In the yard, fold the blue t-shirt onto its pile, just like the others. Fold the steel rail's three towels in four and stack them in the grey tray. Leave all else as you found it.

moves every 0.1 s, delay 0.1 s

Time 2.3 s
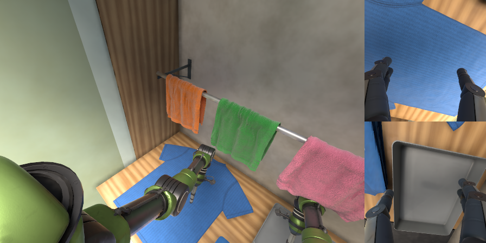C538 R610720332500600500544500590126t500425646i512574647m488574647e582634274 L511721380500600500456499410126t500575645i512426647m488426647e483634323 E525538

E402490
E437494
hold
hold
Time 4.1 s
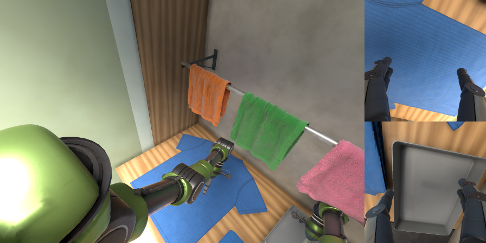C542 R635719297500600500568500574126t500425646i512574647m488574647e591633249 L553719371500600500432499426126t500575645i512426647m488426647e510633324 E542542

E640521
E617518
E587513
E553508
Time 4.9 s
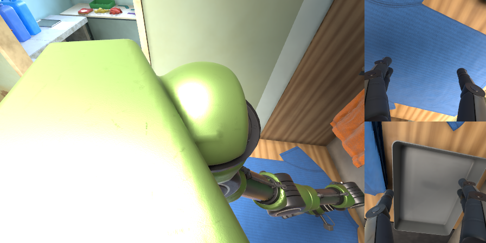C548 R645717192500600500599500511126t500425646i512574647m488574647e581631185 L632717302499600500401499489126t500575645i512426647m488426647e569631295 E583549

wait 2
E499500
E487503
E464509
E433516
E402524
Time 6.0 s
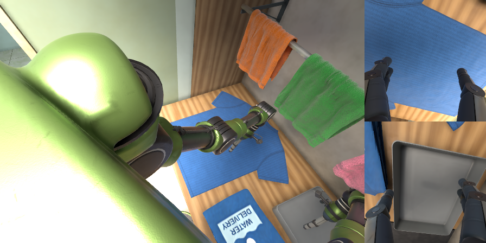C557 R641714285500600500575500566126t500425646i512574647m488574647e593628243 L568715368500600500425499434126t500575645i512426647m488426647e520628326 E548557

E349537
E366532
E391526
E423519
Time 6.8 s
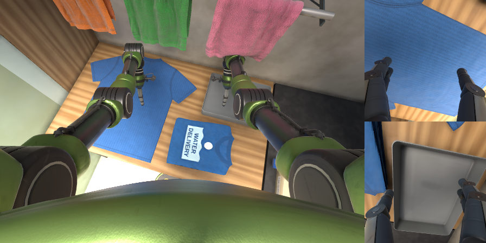C569 R556711378500600500502500600126t500425646i512574647m488574647e555625314 L446712379500600499498499400126t500575645i512426647m488426647e445625316 E500569

hold
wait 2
R500502497503498499500t500501500i500499500m500499500 L500502497503502499500t500498501i500501501m500501501
R500505495507496498500t500505502i500496501m500496501 L500504495507505499500t500495502i500504502m500504502
R500508490512494496500t500502501i500499501m500499501 L501508490512508498500t500498501i500502501m500502501
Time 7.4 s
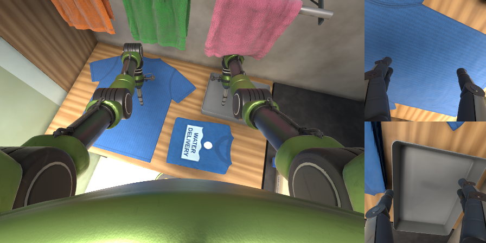C569 R556712378500600501500499600126t500426646i512573647m488573647e555626313 L445712379501600501498501400126t500574646i512426647m488426647e444625315 E500569

R501509484515492495500t500507503i500495502m500495502 L501509485516511497500t500493503i500506502m500506502
R502507481516490494500t500501500i500500499m500500499 L502507481518513497500t500499499i500500499m500500499
R504504480515488494500t500506501i500495501m500495501 L503504479517515498500t500495501i500504501m500504501
R504502482511485494500t500498498i500501499m500501499 L504502481512518501500t500503497i500499498m500499498
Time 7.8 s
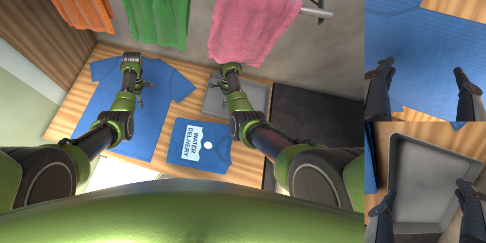C569 R556715374505598517491484598121t500431648i512569648m488569648e553637299 L446715375505598517486518403122t500569647i512430648m488430648e444637300 E500569

R505501484506482494500t500500498i500498499m500498499 L505501484508521503500t500499498i500502498m500502498
R505500486502480493500t500500498 L505500486505523505500
R506500486500480493500t500502499i500497499m500497499 L506500486504524506500t500496499i500503499m500503499
R507500484500480494500i500500499m500500499 L507500484503524506500t500496501i500503501m500503501
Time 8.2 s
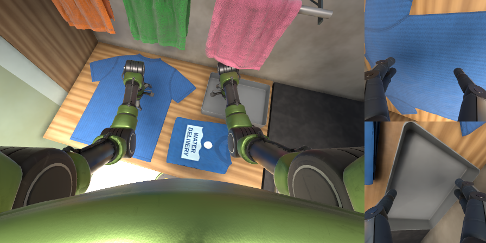C569 R558715370507597525470478593118t500432646i512567647m488567647e552644287 L447715371507596525464526411118t500568646i512433646m488433646e445644288 E500569

R507499482500479494500t500507501i500495501m500495501 L508499482503523506500t500491502i500507502m500507502
R508499482500479494500t500503500i500497500m500497500 L510499480503523506500t500498501i500502501m500502501
R509499483500479493500t500504501i500496501m500496501 L511499480504523507500t500494501i500505501m500505501
R509500484500480494500t500511501i500491501m500491501 L512500479503524507500t500502499i500498499m500498499
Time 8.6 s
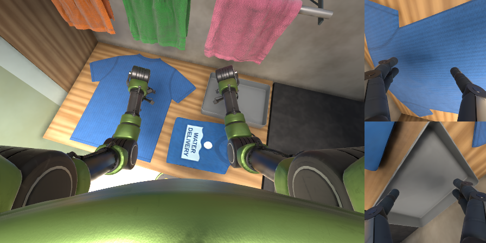C569 R560715365508596527448481583109t500437646i512563647m488563647e552647280 L450715366508596527440526424108t500562647i512437648m488437648e447647279 E500569

R509500487500480494500t500501500i500500499m500500499 L512500480503524506500t500495500i500503500m500503500
R509499489499480494500t500504500i500497500m500497500 L513500480502524506500t500501499i500500499m500500499
R509499491499480494500t500498499i500500499m500500499 L514499481502523506500t500498499i500502499m500502499
R508499493498480495500t500501499i500498500m500498500 L515499481501523506500i500503499m500503499
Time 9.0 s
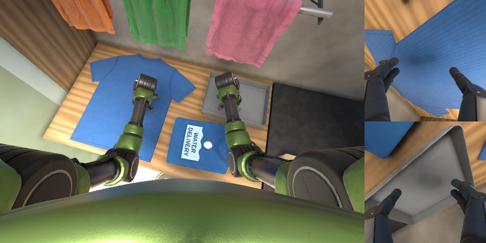C569 R563715361508596528430485570100t500442647i512560647m488560647e552649272 L454715359508596528421523444104t500560646i512439647m488439647e447650270 E500569

R508498494497480496500t500507501i500494501m500494501 L517498482500524506500i500501500m500501500
R508497494496481496500t500500499i500499500m500499500 L519498482499524506500t500490501i500508501m500508501
R508497494496481496500t500505500i500495500m500495500 L521498481499524506500t500499500i500501500m500501500
R508496495496481496500t500499499i500500499m500500499 L524497481499523506500t500494500i500505500m500505500
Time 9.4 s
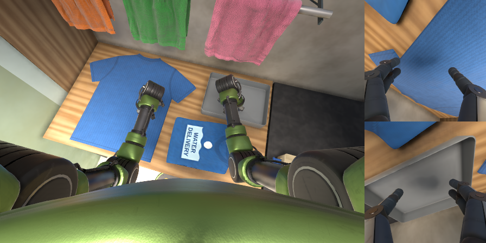C569 R565715359506596526416491553094t500445646i512556647m488556647e553650268 L459715354509596525407517467094t500555646i512444647m488444647e447651263 E500569

R508496495496481497500t500503500i500498500m500498500 L526497480499524506500t500500499i500501499m500501499
R508495495496481497500t500510500i500493500m500493500 L528496479498524506500t500498500i500501500m500501500
R508495495496481496500t500501500i500499500m500499500 L529496478498524506500t500492500i500506500m500506500
R507495496496481496500t500506500i500494500m500494500 L530496478498523506500t500499500i500501500m500501500
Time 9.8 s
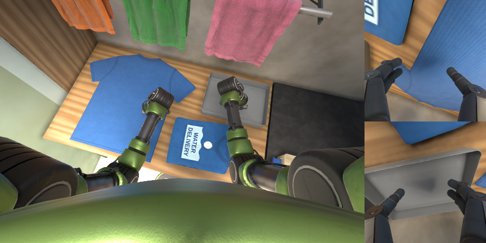C569 R568714358504597522406496534083t500451646i512551647m488551647e553651265 L468714347508597521401510492090t500553646i512446647m488446647e447652258 E500569

R507495497496481496500t500500499i500500499m500500499 L531496478499523506500t500495500i500505500m500505500
R507495497496481496500t500505500i500497500m500497500 L531496478499524506500t500501500i500501500m500501500
R506495497496480497500t500501500i500499500m500499500 L531496478499524506500t500500499i500503500m500503500
R505495497496480497500t500498500 L531496479498524506500t500498500
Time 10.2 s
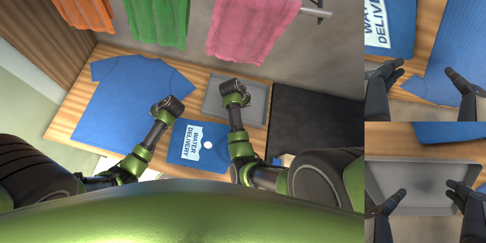C569 R570712357504598519401502513079t500453646i512549647m488549647e553651263 L477713341506598518402503518082t500549646i512450647m488450647e446652254 E500569

R505495497496481497500t500499500i500498500m500498500 L530497479498524505500t500498500i500503500m500503500
R504495498496481497500t500503500 L528497480498524505500t500496500
R504496498497482497500t500502500i500497500m500497500 L525498481498524504500t500493500i500506500m500506500
R503496499497482498500t500503500 L524497482498524503500t500499500i500501500m500501500
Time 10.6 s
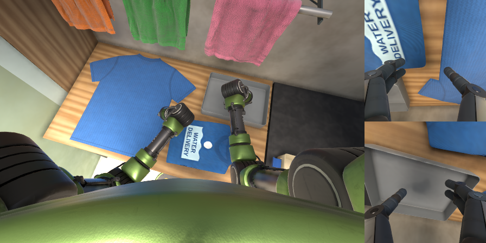C568 R572711356503599515401505491076t500454646i512547647m488547647e554652260 L487712334504599514410497544077t500546646i512452647m488452647e445652252 E500569

R503496499497482499500t500507500i500494500m500494500 L523497483498524502500t500495500i500505500m500505500
R503496500497481499500t500501500i500499500m500499500 L523497483498524502500t500501500i500502500m500502500
R503497501498481499500t500506500i500495500m500495500 L523498483498524502500t500499500i500504500m500504500
R503497501498482499500t500499500i500498500m500498500 L523498483498524502500t500497500i500502500m500502500
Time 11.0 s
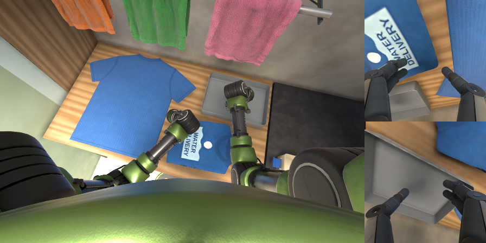C568 R573710356502599512405505471069t500458646i512544647m488544647e554652259 L494711329504599511425496566069t500543646i512456647m488456647e444652250 E500569

R503497502498482499500t500501500i500497500m500497500 L523498483499525502500t500498500i500503500m500503500
R503497502497482499500t500503500i500498500m500498500 L523498483499525502500t500496500i500503500m500503500
R504496503497481500500t500502500i500497500m500497500 L523498483498525502500t500498500i500503500m500503500
R504496503497482500500t500504499 L523498483498524502500t500497500
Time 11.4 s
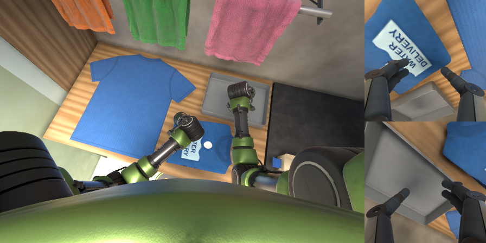C568 R574709357501600509413505452063t500460646i512541647m488541647e554652257 L502711323504600508446495584063t500540646i512460647m488460647e443652249 E500569

R503496504498482500500t500501500i500497500m500497500 L524498483498524502500t500493499i500505499m500505499
R503497504498482499500t500503500 L524498483498524502500t500498500i500501500m500501500
R503497504498481499500t500506499i500495499m500495499 L524498484498524502500t500495500i500505500m500505500
R502497504497481499500t500502500i500499500m500499500 L524498484498524502500t500501500i500502500m500502500
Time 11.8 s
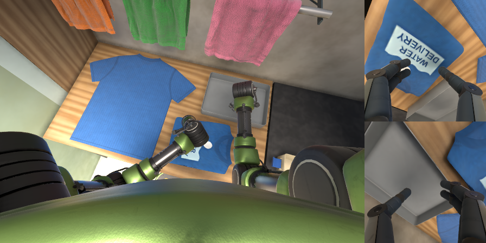C568 R575708359500600506424503435058t500463646i512538647m488538647e555652258 L510710318503600505471496596056t500536645i512463646m488463646e442652249 E500569

R502496505497482499500t500505499i500495499m500495499 L524498483498525502500t500499500i500503500m500503500
R502497506497482499500t500501500i500499500m500499500 L524498483498525502500t500497500i500502500m500502500
R502497506498482500500t500504500i500496500m500496500 L523498484498524502500t500498500i500503500m500503500
R502497505498484500500t500501500i500499500m500499500 L520498486499520501500t500496500
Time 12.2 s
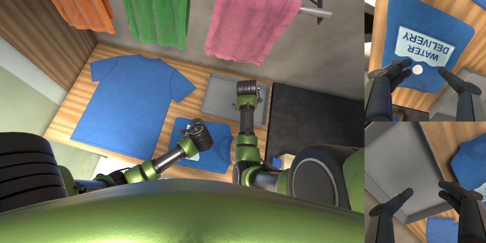C568 R576708360500600502439501420050t500467645i512534646m488534646e555652259 L517710313501600502498498600051t500533645i512466647m488466647e443652250 E500569

R501497503499488500500t500505500i500496500m500496500 L516498489499516501500t500501500
R501498502499493499500t500498500i500499500m500499500 L510499492499510501500t500501500
Lt500501500
R499499500500498500500
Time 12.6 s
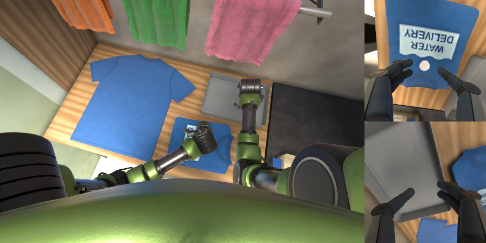C568 R576707362500600500450500413046t500469645i512532646m488532646e555652260 L522710310500600500515500599049t500533645i512467647m488467647e444652250 E500569

R499499499
hold
hold
hold
hold
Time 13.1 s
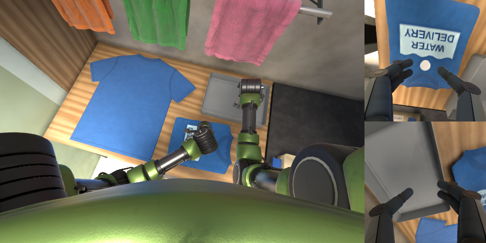C568 R576707362500600500451500413048t500467645i512532646m488532646e555652261 L523710310500600500516500599049t500533645i512467647m488467647e444652251 E500569

hold
R499499498 L499499498
hold
hold
R499499498
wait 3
B500503500
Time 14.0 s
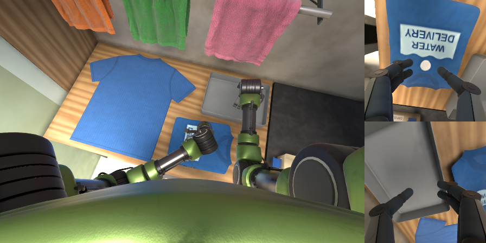C568 R576707361500600500451500413048t500467645i512532646m488532646e555652260 L523709309500600500516500599049t500533645i512467647m488467647e444652250 E500569

B501512502
B502524504
B502537506
R493497500 B502548508
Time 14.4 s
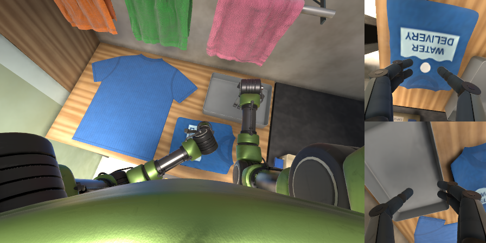C568 R575707362499600500451500413048t500467645i512532646m488532646e552652260 L521710309499600500516500599049t500533645i512467647m488467647e441652251 E500569

L494499499 B503557509
B504562510
B504564510
B503564510
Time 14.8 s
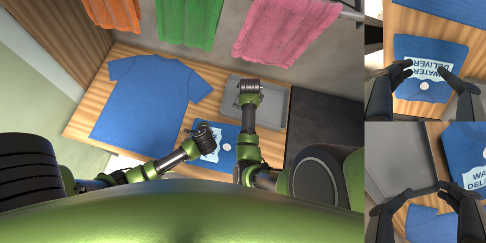C568 R576707361500600500451500413048t500467645i512532646m488532646e555652260 L522709309500600500516500599049t500533645i512467647m488467647e444652250 E500569

B503560510
B503554509
B502546508
B502537506
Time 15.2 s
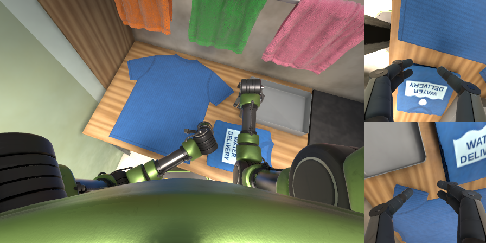C569 R577707361500600500451500413048t500467645i512532646m488532646e557652260 L523709309500600500516500599049t500533645i512467647m488467647e445652250 E500569

B501524504
B501511502
hold
hold
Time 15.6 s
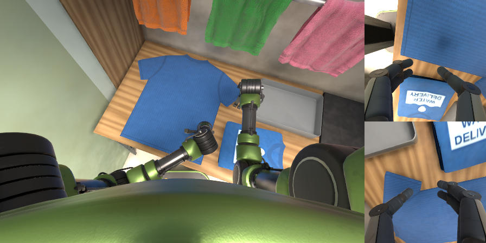C569 R578706361500600500451501413048t500467645i512532646m488532646e558652260 L524709309500600500516500599049t500533645i512467647m488467647e447652250 E500569

hold
hold
hold
B500500500
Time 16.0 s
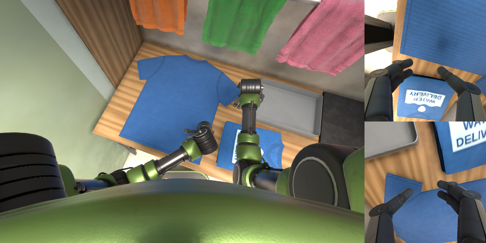C568 R575707361499600500451500413048t500467645i512532646m488532646e554652260 L522710309499600500516500599049t500533645i512467647m488467647e443652250 E500569

hold
R501499499 L501499499
Re500505501 Le501505500
hold
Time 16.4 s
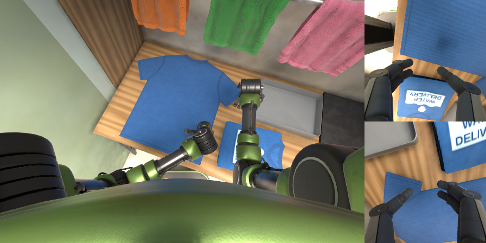C568 R576707361500600500451500413048t500467645i512532646m488532646e556652260 L523709309500600500516500599049t500533645i512467647m488467647e445652250 E500569

Re500511501 Le500511500
Re500513501 Le500513500
Re500516502 Le501516500
R499498499e500517502 Le501517501
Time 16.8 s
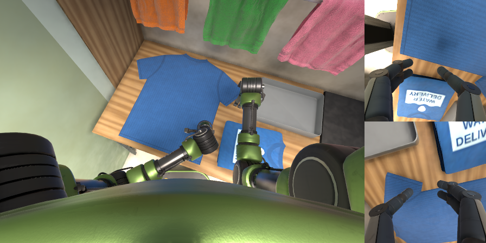C568 R576704361500600500451500413048t500467645i512532646m488532646e555652260 L523707309500600500516500599049t500533645i512467647m488467647e444652250 E500569

Re500518503 L500498499e501519501
Re500520503 Le502521501
Re500522504 Le503523501
Re501524504 Le503525502
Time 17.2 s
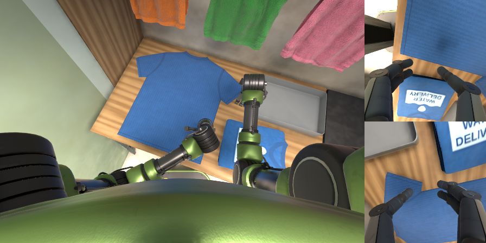C568 R576698361500600500451500413048t500467645i512532646m488532646e555651261 L523701309500600500516500599049t500533645i512467647m488467647e444652251 E500569

Re501525505 Le504526502
Re501526506 Le505527503
Re501526507 Le505527503
Re501526508 Le506527503
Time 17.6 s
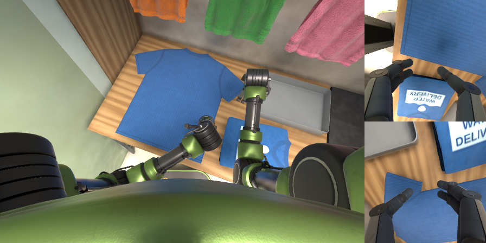C568 R576690361500600501451500413048t500467645i512532646m488532646e556651262 L523693309500600500516500599049t500533645i512467647m488467647e445652251 E500569

Re501526509 Le507527504
Re501526509 Le507527504
Re501526510 Le508527504
Re501526510 Le509527505
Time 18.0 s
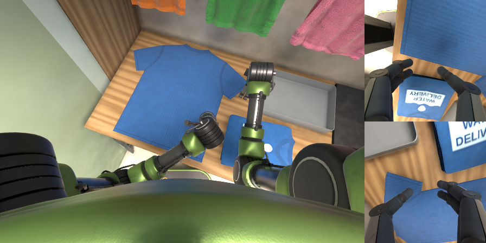C568 R576681361500600501451500413048t500467645i512532646m488532646e556651264 L523684309500600500516500599049t500533645i512467647m488467647e447652252 E500569

Re501526511 Le509527505
Re502525512 Le510527506
Re502525513 Le510527506
Re502525513 L499500499e511527506
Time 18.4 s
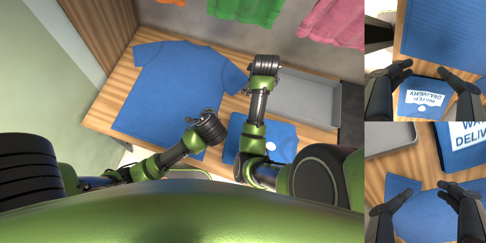C568 R576672361500600501451500413048t500467645i512532646m488532646e556650267 L523675309500600500516500599049t500533645i512467647m488467647e450652254 E500569

Re502525514 Le512527507
Re502525515 Le513527507
Re502525515 Le514527508
Re502524516 Le515526508
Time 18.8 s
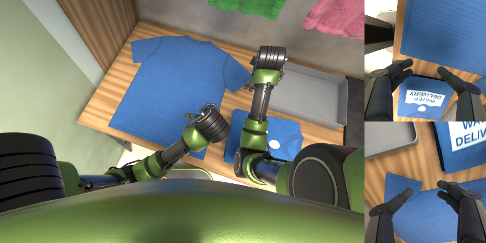C569 R576663361500600501451500413048t500467645i512532646m488532646e557650271 L523666309500600500516500599049t500533645i512467647m488467647e453652255 E500569

Re502523516 Le515525508
Re502521515 L499500499e514523508
Re502518514 Le513520507
R499500499e501515512 Le511516506
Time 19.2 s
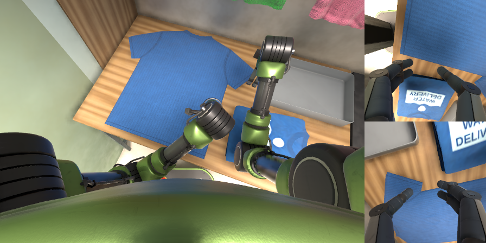C569 R576654361500600501451500413048t500467645i512532646m488532646e558648276 L523657309500600500516500599049t500533645i512467647m488467647e458651258 E500569

Re501512510 Le509513505
Re501510508 Le507511504
hold
Re501506505 Le505506503
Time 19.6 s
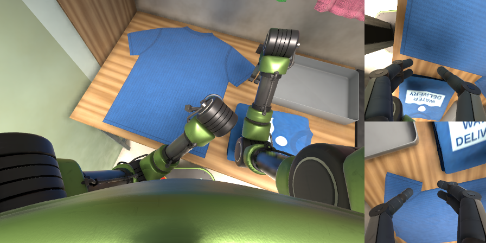C569 R576649361500600500451500413048t500467645i512532646m488532646e558647279 L523651309500600500516500599049t500533645i512467647m488467647e461650260 E500569

hold
L499501499
hold
hold
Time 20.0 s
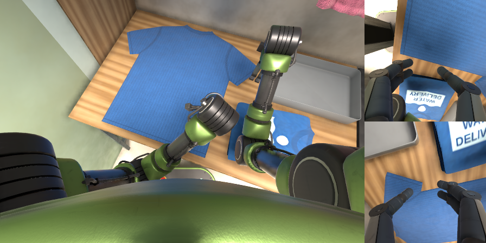C569 R576647361500600500451500413048t500467645i512532646m488532646e558647280 L523649309500600500516500599049t500533645i512467647m488467647e462650260 E500569

E496496
E483479
E465456
E453442
E458448
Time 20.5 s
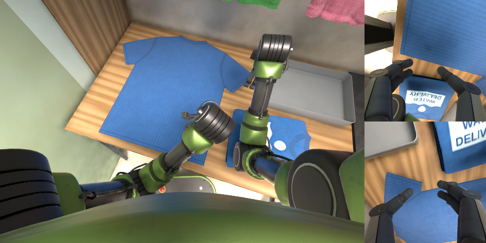C564 R569648364500600500456500410048t500467645i512532646m488532646e556648282 L518651309500600500510500599049t500533645i512467647m488467647e461651257 E497565

hold
hold
hold
hold
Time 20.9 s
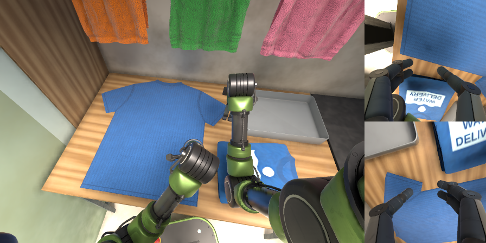C554 R550651370500600500470500405048t500467645i512532646m488532646e549650287 L508653308500600500496500600049t500533645i512467647m488467647e458653248 E489555

hold
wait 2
R500503504 L500503497
R500507511 L500506495
R501513520 L501512491500501500500
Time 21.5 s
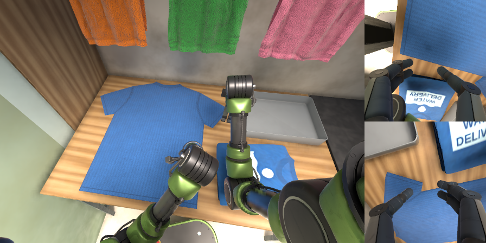C554 R550651371500600500470500405048t500467645i512532646m488532646e548650287 L508654308500600500496500600049t500533645i512467647m488467647e458654248 E488554

R501518528 L501516489
R502521532 L502519487500502500500
R502522534 L501520486
R502523534 L502521485500502500500
